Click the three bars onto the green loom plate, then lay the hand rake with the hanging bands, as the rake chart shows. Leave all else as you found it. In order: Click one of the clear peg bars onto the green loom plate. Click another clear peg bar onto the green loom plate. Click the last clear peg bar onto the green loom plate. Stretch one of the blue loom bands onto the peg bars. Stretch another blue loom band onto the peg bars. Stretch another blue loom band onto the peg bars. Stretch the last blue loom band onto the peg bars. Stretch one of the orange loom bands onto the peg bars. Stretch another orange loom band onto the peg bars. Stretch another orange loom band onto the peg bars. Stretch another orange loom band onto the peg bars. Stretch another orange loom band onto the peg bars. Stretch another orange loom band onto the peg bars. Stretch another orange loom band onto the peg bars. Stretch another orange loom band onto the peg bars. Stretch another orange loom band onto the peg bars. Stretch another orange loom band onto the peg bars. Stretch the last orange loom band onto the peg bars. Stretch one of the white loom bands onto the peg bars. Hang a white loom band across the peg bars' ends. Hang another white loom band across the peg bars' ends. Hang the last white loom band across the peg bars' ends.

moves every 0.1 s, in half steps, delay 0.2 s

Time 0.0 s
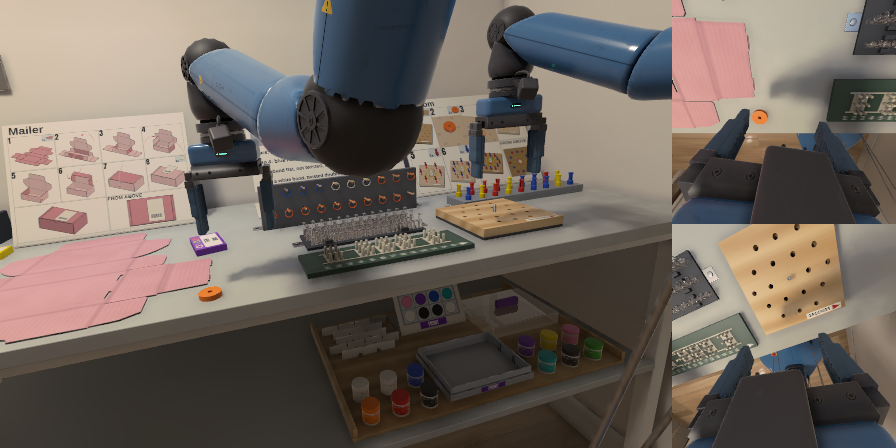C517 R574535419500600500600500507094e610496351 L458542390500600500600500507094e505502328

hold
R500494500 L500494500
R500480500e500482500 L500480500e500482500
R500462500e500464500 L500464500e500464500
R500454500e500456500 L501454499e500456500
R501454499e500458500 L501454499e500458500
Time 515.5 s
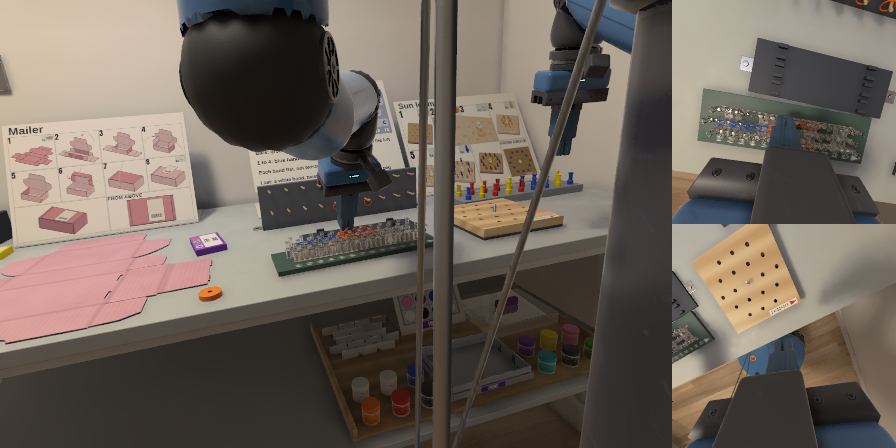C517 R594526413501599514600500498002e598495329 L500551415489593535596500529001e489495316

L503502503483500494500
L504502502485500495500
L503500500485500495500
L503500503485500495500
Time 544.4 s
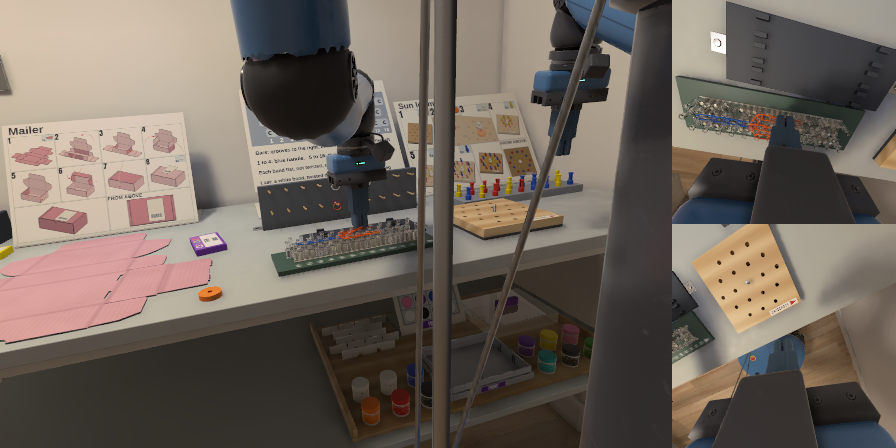C517 R594526413501599514600500498002e598495329 L507553417500600501596500529001e493495337

L505500490500516500500
L506500495500528500500
L506500497500542500500
L507500499499556499500
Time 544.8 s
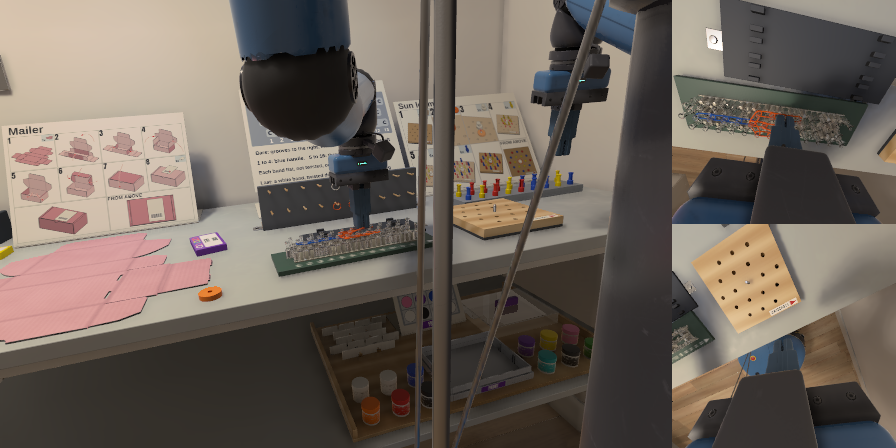C517 R594526413501599514600500498002e598495329 L508553415500600500597500523001e493495336

L509500498499566499500
L509500498500570500500
L509500498500572500500
L510500496500572500500
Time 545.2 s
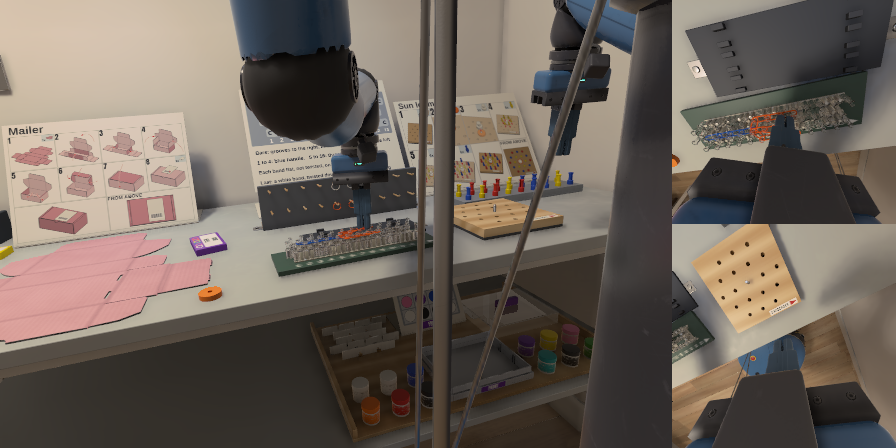C517 R594526413501599514600500498002e598495329 L509553415500600500598500483001e493495336

L509500495500572500500
L507500493500572500500
L506500492499572499500
L505500490499574499500
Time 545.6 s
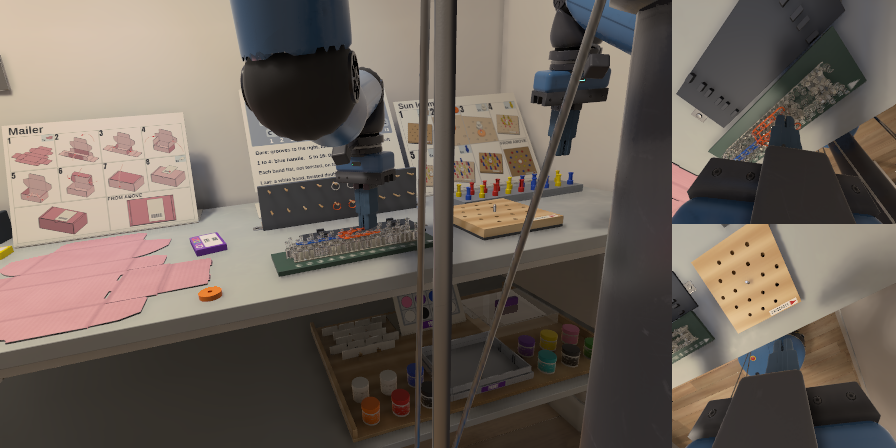C517 R594526413501599514600500498002e598495329 L511553414500600500574500433001e493495336

L502500490500572500500
L502500490500572500500
L502500490500568497500
L500500492500558497500
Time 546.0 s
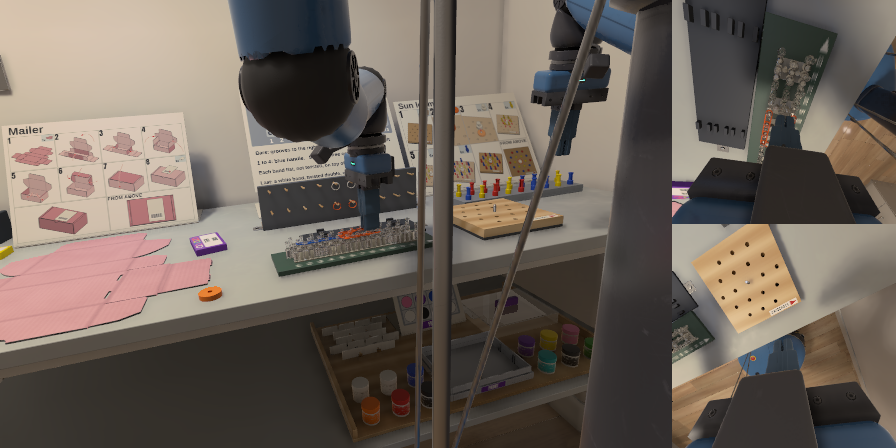C517 R594526413501599514600500498002e598495329 L512553412500600500527500404001e493495335

L500500494499544493500
L500500497498520486500
L499498499497506481500
L499498499495502480500
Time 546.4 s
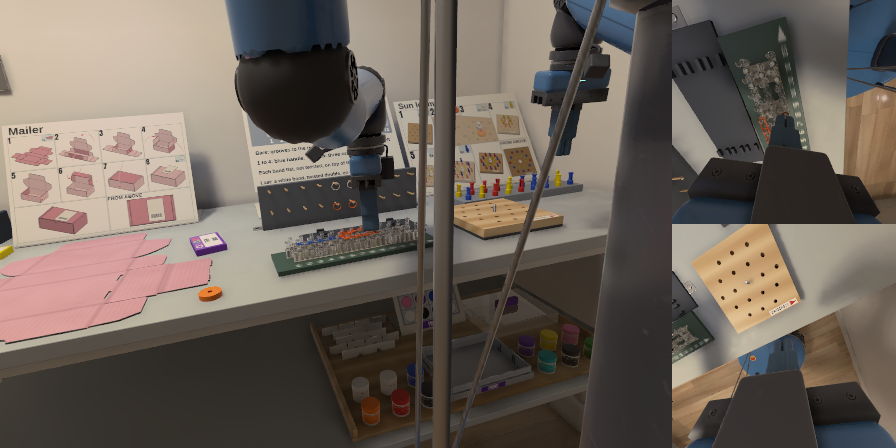C517 R594526413501599514600500498002e598495329 L512553411501600500487500401001e493495333

L500498500495502480500
L500500500495502480500
L500500500497500481500
L500500500497500481500
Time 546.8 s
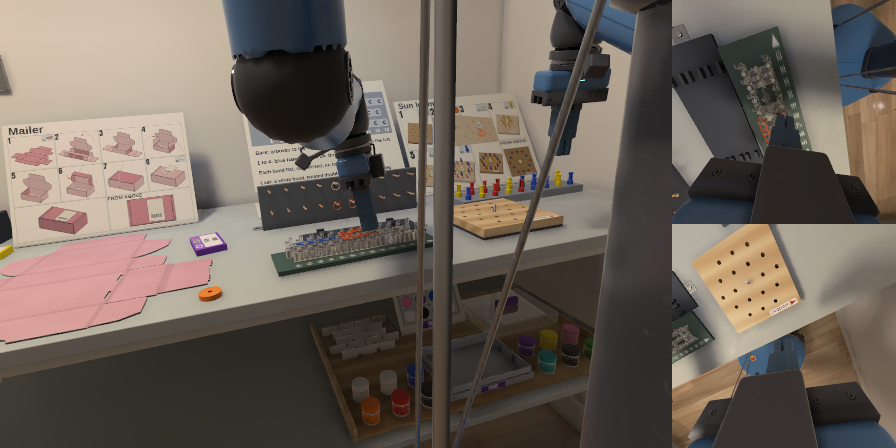C517 R594526413501599514600500498002e598495329 L512552410517598496481499402001e492495334

L500500500495502480500
L500500500497502479500
L499500499498502480500
L499500499497502481500
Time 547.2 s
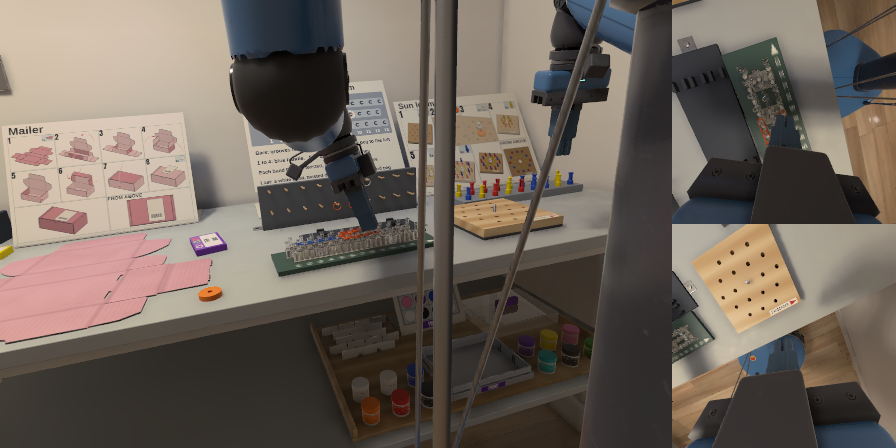C517 R594526413501599514600500498002e598495329 L512552410532594492479499402001e491495335

L499500499496502484500
L499500496498500491500
L499500493499500496500
L499500490
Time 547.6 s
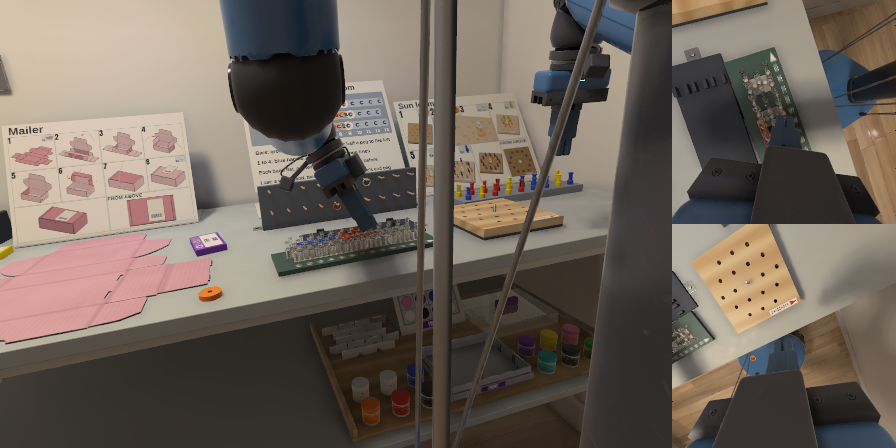C517 R594526413501599514600500498002e598495329 L511552410546588489478499403001e490495337

hold
L499500496
L500500497
hold
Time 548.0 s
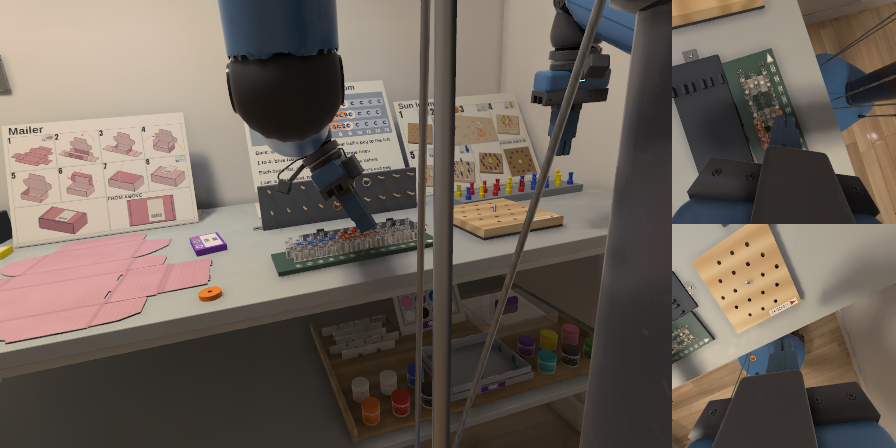C517 R594526413501599514600500498002e598495329 L511552409547587489478500403001e490495336

hold
L501500499500500500506
hold
L501500501
L503500506
L502500509
L504498510
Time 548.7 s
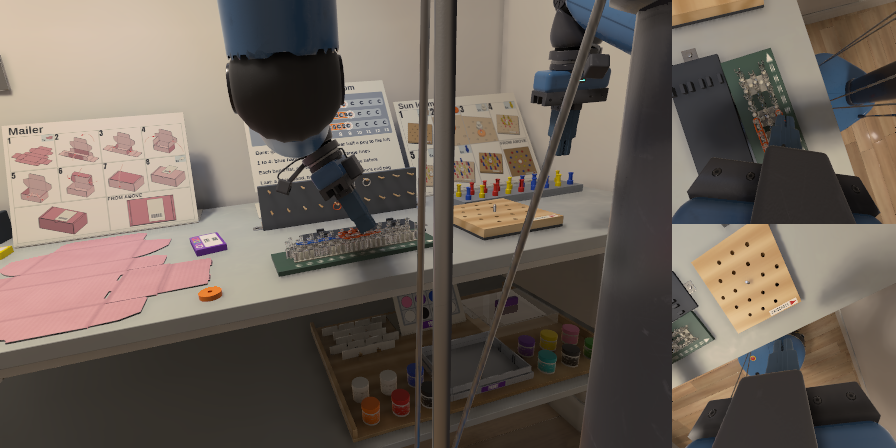C517 R594526413501599514600500498002e598495329 L511552409547587489478499403001e490495336

L502496509
L501494504
L503496500503506503500
L503498497507518510500
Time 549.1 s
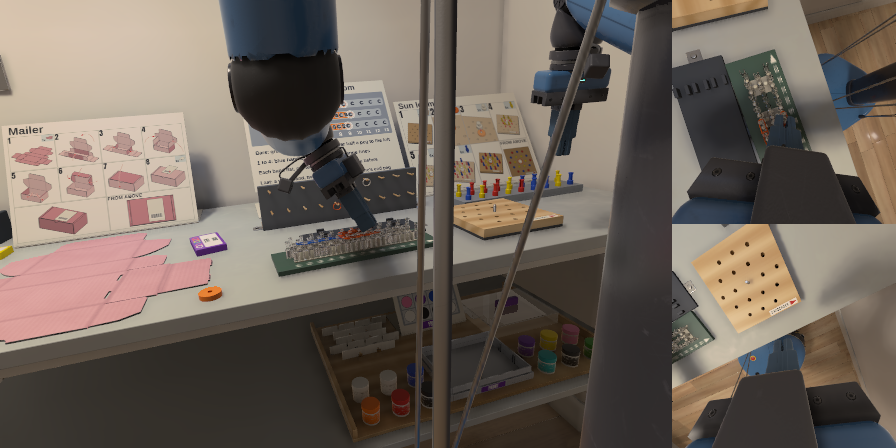C517 R594526413501599514600500498002e598495329 L511552411547587489478499403004e490495338

L504498496508532517500
L503500494508540523500
L502498496508536520500
L499494499505524514500
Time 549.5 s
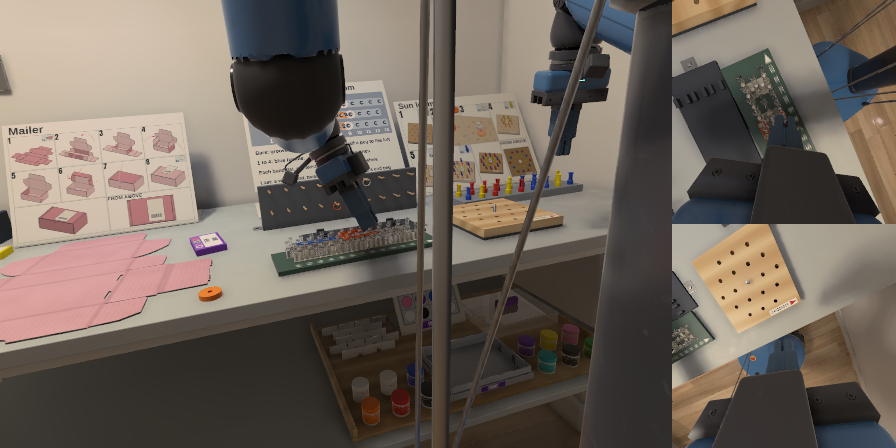C517 R594526413501599514600500498002e598495329 L512551410539591486465501406004e491494339

L497494500503502503500
L494496503505474490500
L490498504506452480500
L490498504504442475500
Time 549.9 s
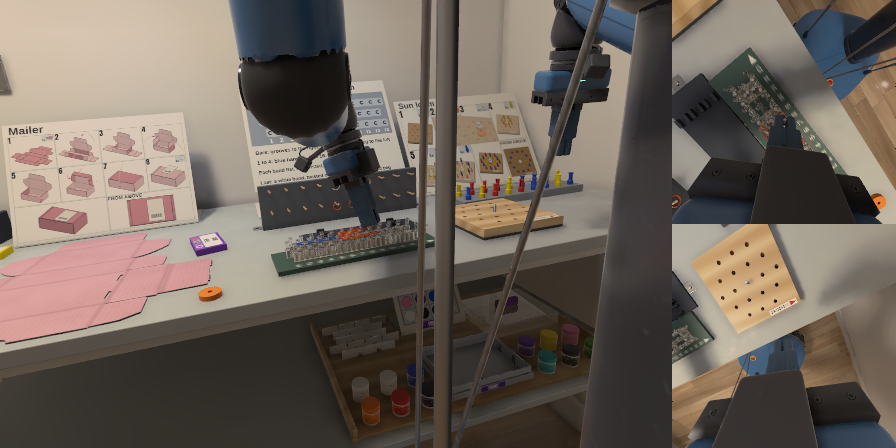C517 R594526413501599514600500498002e598495329 L512550410527595485450500414004e492494339

L490498507500438470500
L490498507496440466500
L487496507494444464500
L487498507493452466500
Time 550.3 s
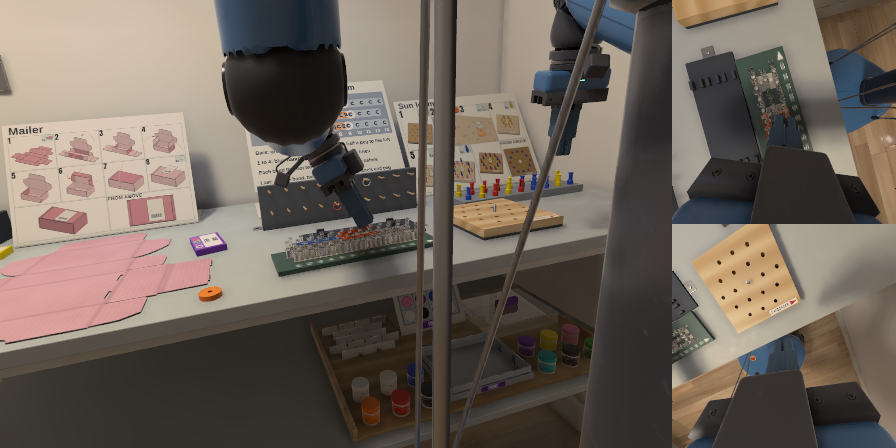C517 R594526413501599514600500498002e598495329 L510550411544590500483508402004e491495330

L490502504494466476500
L496508501496482487500
L500512500
L500512500
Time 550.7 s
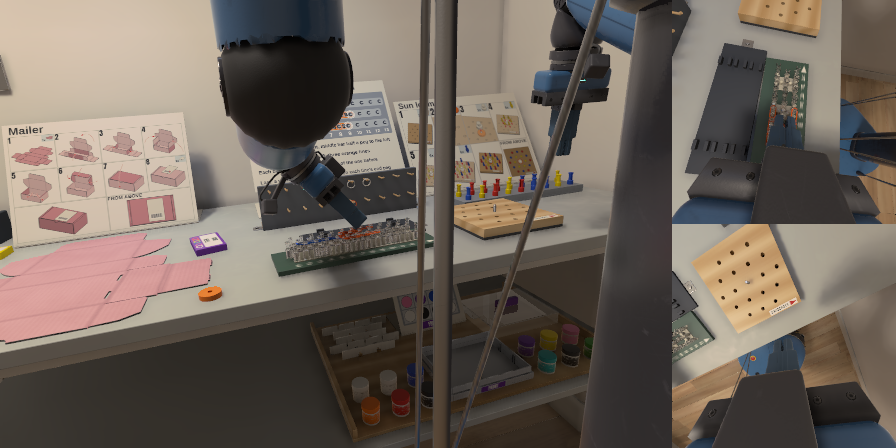C517 R594526413501599514600500498002e598495329 L507550413563575518527500404004e491495326

L500508500
L500504500
L500500500
L500492500500500500500
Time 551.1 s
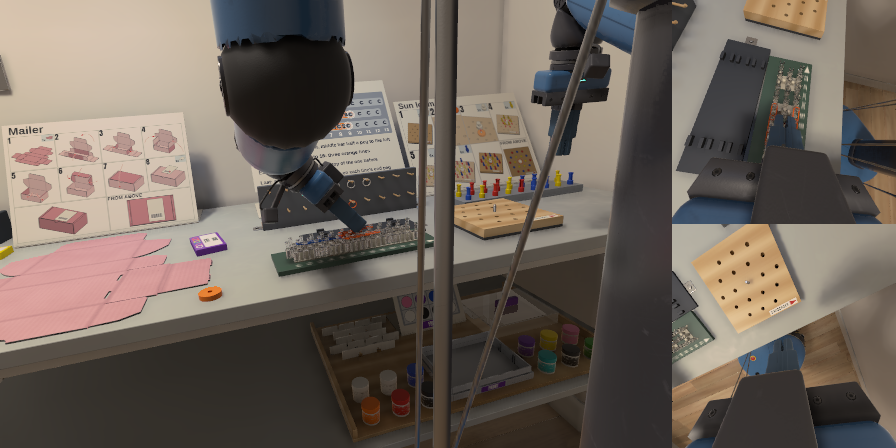C517 R594526413501599514600500498002e598495329 L507552413564574519529499404004e491495326

L500484500
L500480500
L500484500
hold
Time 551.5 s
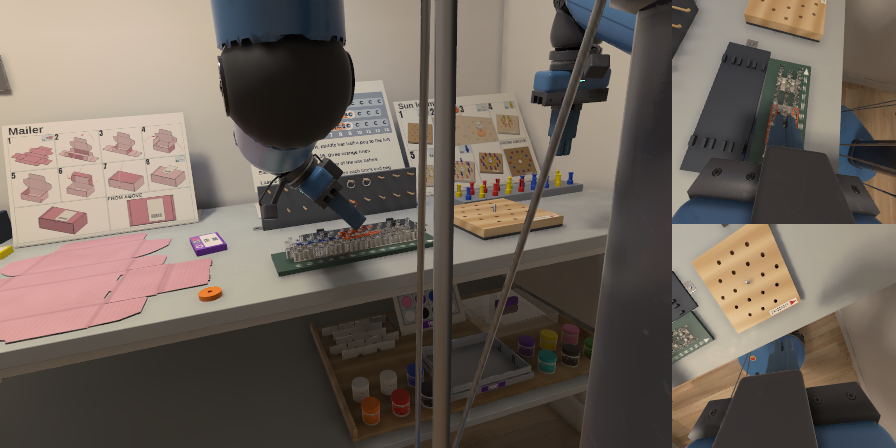C517 R594526413501599514600500498002e598495329 L507549413564574519529500404004e491495325

hold
hold
L501482504501498504495
L505468514504498510500
L510472537510496526500
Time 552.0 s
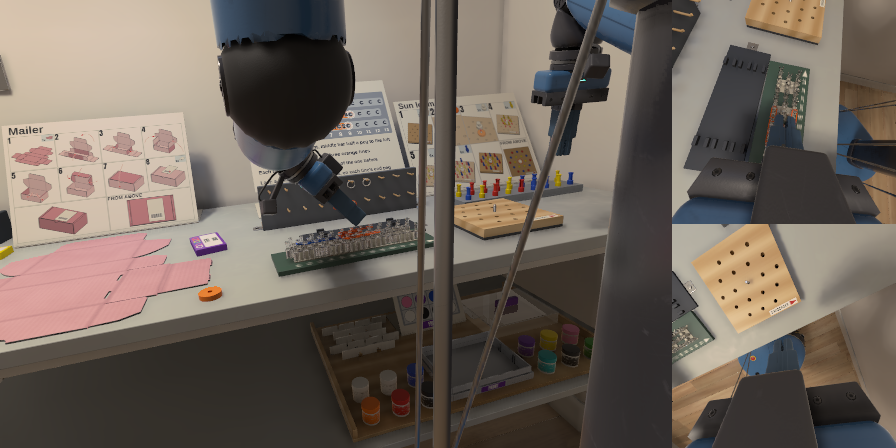C517 R594526413501599514600500498002e598495329 L507548413564574519529499404004e491495325

L512484563517492542500
L514490577522490550500
L512494581525490553500
L512496584526490555500
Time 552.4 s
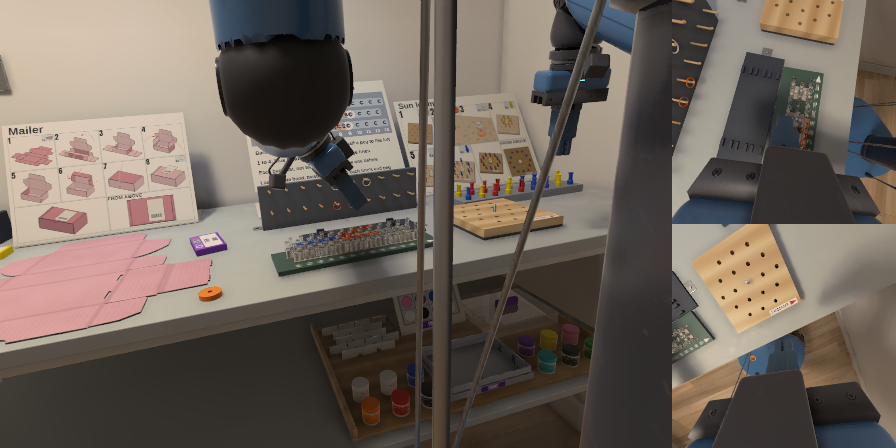C517 R594526413501599514600500498002e598495329 L509543421548583527531513406000e491495326

L512498584526490555500
L512498584525490556500
L511498583523490555512
L507504578522492548500
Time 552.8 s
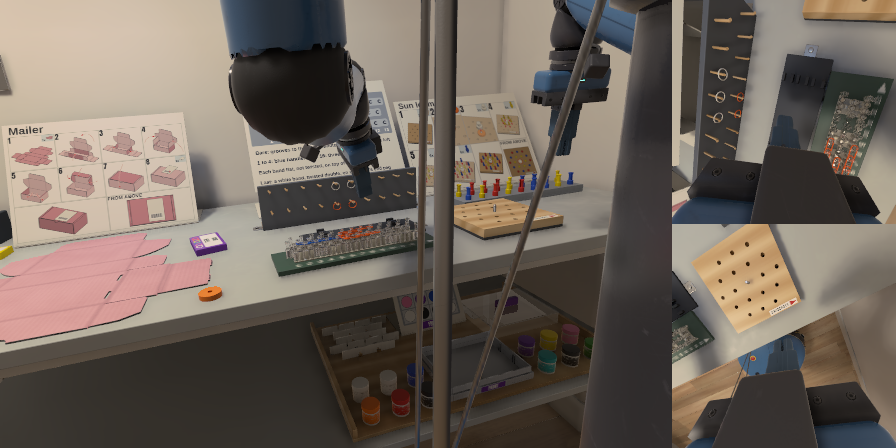C517 R594526413501599514600500498002e598495329 L512542439509588546527543414000e492495333

L503512568518494538500
L496518552512496525500
L490524536505498512500
L486528526
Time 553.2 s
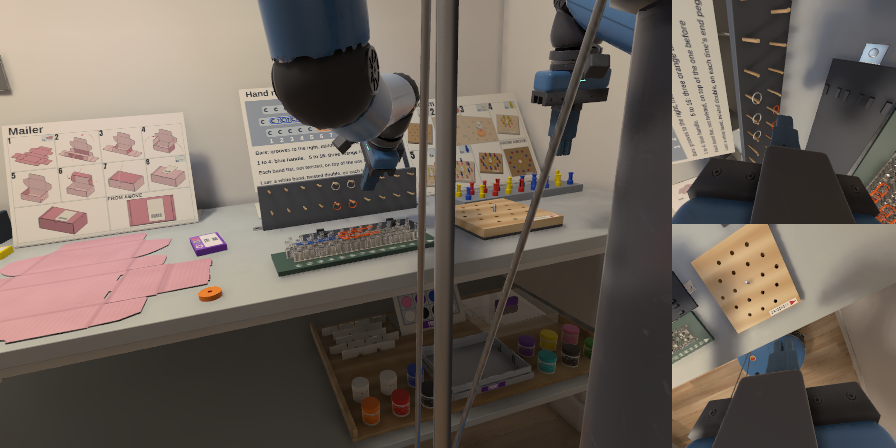C517 R594526413501599514600500498002e598495329 L514543456476576560512564424000e499493347

L488526519
L494514511
hold
L500500500
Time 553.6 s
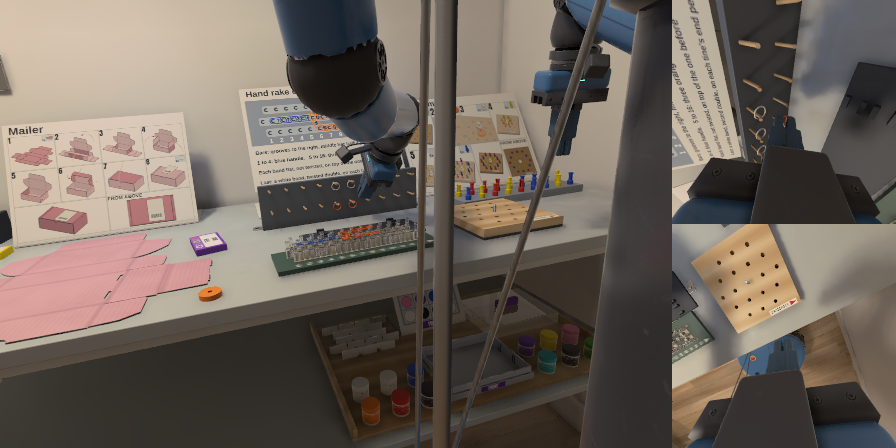C517 R594526413501599514600500498002e598495329 L512548463472574562510566426011e501490353

hold
hold
L497506506
L495514513
